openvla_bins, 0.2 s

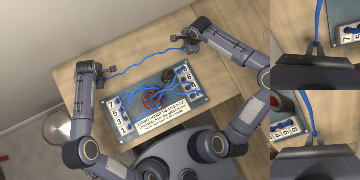R 237 -199 1081, -5 17 98, -22 -96 15, 14. L -156 -47 1081, 12 14 98, 12 98 -15, 14. Base. Camera 1138, 0 -16 -99

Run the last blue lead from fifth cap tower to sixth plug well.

135 138 126 122 104 131 0 152 128 124 129 154 140 0 128 128 128
